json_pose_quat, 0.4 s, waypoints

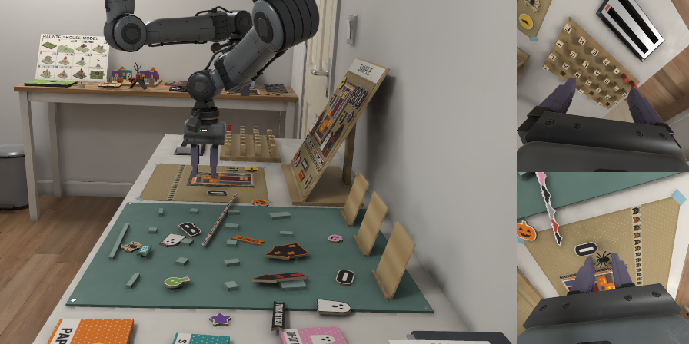R 145 -95 853, 0 0 -100, -85 53 0, 32. L 431 259 993, 0 0 -100, 0 100 0, 94. Base. Camera -387 -1173 1214, 52 81 -29, 85 -53 4
{"right": {"position": [0.145, -0.095, 0.853], "rotation": [0.001, -0.482, 0.876, -0.001], "gripper": 0.032}, "left": {"position": [0.431, 0.259, 0.993], "rotation": [0.000, 0.000, 1.000, 0.000], "gripper": 0.094}, "base": [0.000, 0.000, 0.000]}

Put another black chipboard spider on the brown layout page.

{"right": {"position": [0.047, -0.071, 0.838], "rotation": [-0.002, -0.513, 0.858, 0.000], "gripper": 0.028}, "left": {"position": [0.430, 0.259, 0.993]}}
